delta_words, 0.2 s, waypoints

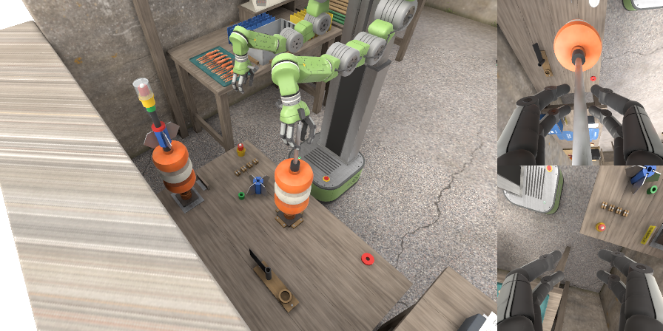R -72 847 1215, -1 100 0, -54 0 -84, 54, tips 18 -35 146, 18 35 147, -18 34 147, -18 -35 146. L 137 706 678, 22 94 -28, 84 -4 54, 31, tips 18 23 147, 18 -23 147, -18 -22 146, -18 22 146. Base. Camera 1235, -4 77 64, 100 6 0

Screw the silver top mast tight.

R right 0 tipaway 0 open 1i500500500m500499499r500500500 L left 6 down 49 away 9 tipnear 11 ccw 4 tipright 6 open 1t500500500i500500500m500500500r500502500 B500499500
